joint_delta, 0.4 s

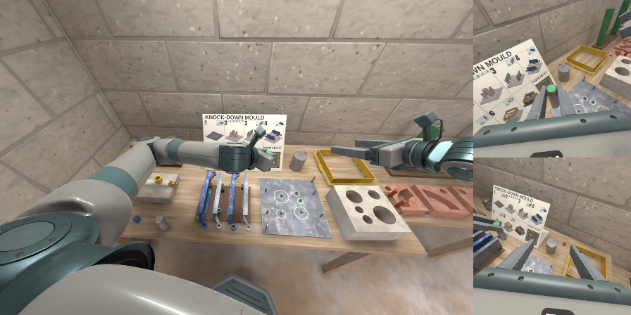R joints 86 62 -85 126 60 -43 -144, 644 -179 1117, 63 53 -57, 64 -77 0, 94. L joints 59 36 -71 139 20 -91 -112, 591 72 1039, 78 -26 -57, -32 -95 0, 25. Torso joints 755. Base. Head 21 46. Camera 131 29 1481, 65 25 -72, 36 -93 0

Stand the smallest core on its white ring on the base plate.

R500500500500500501500500 L501371441415468552467475 B500500500
